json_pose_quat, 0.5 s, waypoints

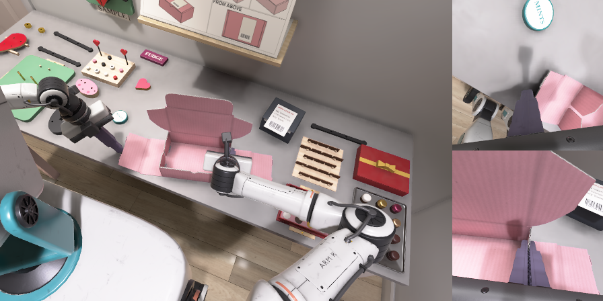R 514 -107 843, 68 12 -72, 19 -98 1, 2. L 394 235 838, 8 -33 -94, 76 -60 27, 0. Base. Camera 90 -191 1601, 48 11 -87, 34 -94 7
{"right": {"position": [0.514, -0.107, 0.843], "rotation": [0.032, -0.924, -0.090, -0.371], "gripper": 0.002}, "left": {"position": [0.394, 0.235, 0.838], "rotation": [0.169, 0.893, 0.416, -0.035], "gripper": 0.000}, "base": [0.000, 0.000, 0.000]}

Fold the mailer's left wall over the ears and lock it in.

{"right": {"position": [0.511, -0.102, 0.838], "rotation": [0.036, -0.927, -0.101, -0.361], "gripper": 0.000}, "left": {"position": [0.414, 0.175, 0.884], "rotation": [0.182, 0.952, 0.248, -0.004]}}
